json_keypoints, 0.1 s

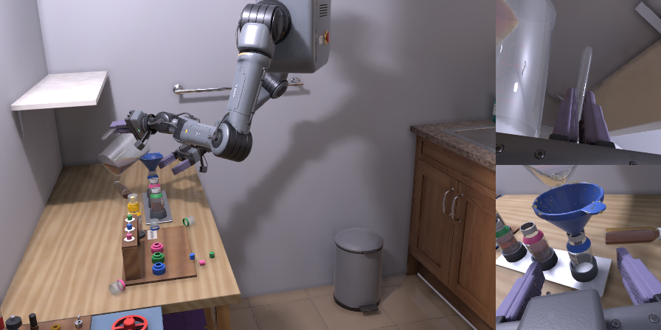R 506 -14 107, 50 81 -31, 85 -53 0, 94. L 596 174 309, 99 -5 -13, 14 45 88, 9. Base. Camera -384 1643 717, 31 -90 -31, -95 -31 -3
{"right": {"points": [445.8, -111.1, 143.8, 457.8, 16.0, 107.1, 554.6, -44.2, 107.2]}, "left": {"points": [477.1, 180.6, 324.6, 597.9, 180.9, 322.2, 593.9, 167.5, 296.4]}, "base": [0.0, 0.0, 0.000]}

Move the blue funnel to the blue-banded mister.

{"right": {"points": [446.0, -111.1, 143.8, 457.9, 16.0, 107.1, 554.7, -44.2, 107.2]}, "left": {"points": [475.3, 177.7, 323.4, 595.6, 176.0, 318.4, 593.1, 167.2, 300.6]}, "base": [-0.1, -0.2, 0.000]}
